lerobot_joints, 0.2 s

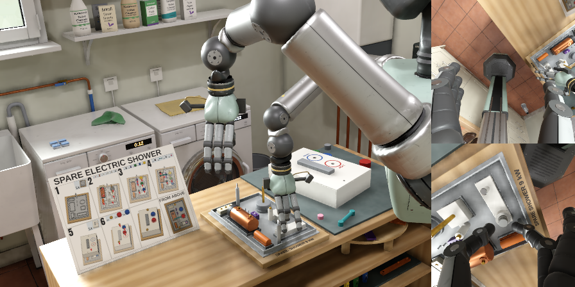R joints 89 66 -117 119 -65 -11 27, 388 -328 98, -2 4 -100, -39 92 5, 26, tips 0 -22 144, 23 93 137, 0 21 146, -23 95 136. L joints 138 3 -117 94 -63 46 -89, 485 -28 438, 0 0 -100, 0 -100 0, 126, tips 0 76 145, 23 -74 147, 0 -74 147, -23 -74 147. Torso joints 908. Base. Camera 232 1002 903, 24 -89 -38, -97 -23 -6
{"right_j1.pos": 89.3, "right_j2.pos": 66.5, "right_j3.pos": -116.7, "right_j4.pos": 119.3, "right_j5.pos": -64.6, "right_j6.pos": -10.8, "right_j7.pos": 27.1, "right_grip.pos": 20, "right_thumb_x.pos": 0.0, "right_thumb_y.pos": -22.3, "right_thumb_z.pos": 144.5, "right_index_x.pos": 23.0, "right_index_y.pos": 92.7, "right_index_z.pos": 136.9, "right_middle_x.pos": 0.0, "right_middle_y.pos": 21.1, "right_middle_z.pos": 146.5, "right_ring_x.pos": -23.0, "right_ring_y.pos": 94.6, "right_ring_z.pos": 136.0, "left_j1.pos": 138.0, "left_j2.pos": 3.1, "left_j3.pos": -116.6, "left_j4.pos": 94.2, "left_j5.pos": -62.8, "left_j6.pos": 46.1, "left_j7.pos": -89.0, "left_grip.pos": 100, "left_thumb_x.pos": 0.0, "left_thumb_y.pos": 75.8, "left_thumb_z.pos": 144.9, "left_index_x.pos": 23.0, "left_index_y.pos": -74.1, "left_index_z.pos": 146.5, "left_middle_x.pos": 0.0, "left_middle_y.pos": -74.1, "left_middle_z.pos": 146.5, "left_ring_x.pos": -23.0, "left_ring_y.pos": -74.1, "left_ring_z.pos": 146.5, "t1.pos": 908.3, "forward.pos": 0.0, "left.pos": 0.0, "turn_left.pos": 0.0}

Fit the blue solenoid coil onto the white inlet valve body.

{"right_j1.pos": 93.6, "right_j2.pos": 74.0, "right_j3.pos": -115.4, "right_j4.pos": 122.5, "right_j5.pos": -69.8, "right_j6.pos": -8.0, "right_j7.pos": 20.0, "right_grip.pos": 23, "right_thumb_x.pos": 0.0, "right_thumb_y.pos": -25.3, "right_thumb_z.pos": 144.5, "right_index_x.pos": 23.0, "right_index_y.pos": 101.7, "right_index_z.pos": 129.9, "right_middle_x.pos": 0.0, "right_middle_y.pos": 23.1, "right_middle_z.pos": 146.5, "right_ring_x.pos": -23.0, "right_ring_y.pos": 103.6, "right_ring_z.pos": 129.0, "left_j1.pos": 138.1, "left_j2.pos": 3.1, "left_j3.pos": -116.4, "left_j4.pos": 94.3, "left_j5.pos": -62.8, "left_j6.pos": 46.1, "left_j7.pos": -88.9, "left_grip.pos": 100, "left_thumb_x.pos": 0.0, "left_thumb_y.pos": 75.8, "left_thumb_z.pos": 144.9, "left_index_x.pos": 23.0, "left_index_y.pos": -74.1, "left_index_z.pos": 146.5, "left_middle_x.pos": 0.0, "left_middle_y.pos": -74.1, "left_middle_z.pos": 146.5, "left_ring_x.pos": -23.0, "left_ring_y.pos": -74.1, "left_ring_z.pos": 146.5, "t1.pos": 908.3, "forward.pos": 0.1, "left.pos": 0.1, "turn_left.pos": 0.0}
